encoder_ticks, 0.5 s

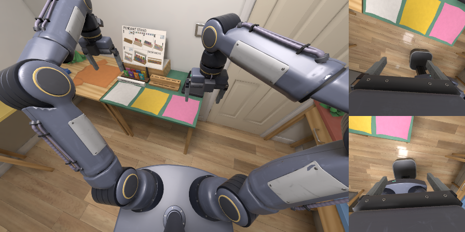R joints -30 14 9 86 -18 93 40, 371 -75 421, 0 0 -100, 0 -100 0, 110. L joints 0 26 -4 48 -19 105 -9, 506 351 447, 0 0 -100, 0 -100 0, 110. Torso joints 555. Base. Head 5 55. Camera 44 6 758, 57 5 -82, 9 -100 0
1703,2206,2147,3028,1848,3106,2504,110,2047,2339,2001,2593,1834,3238,1949,110,555,0,0,2048,2106,2673

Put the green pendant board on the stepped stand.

1703,2205,2147,3029,1849,3106,2503,110,2046,2337,2001,2595,1833,3237,1950,110,555,57,143,1982,2106,2672
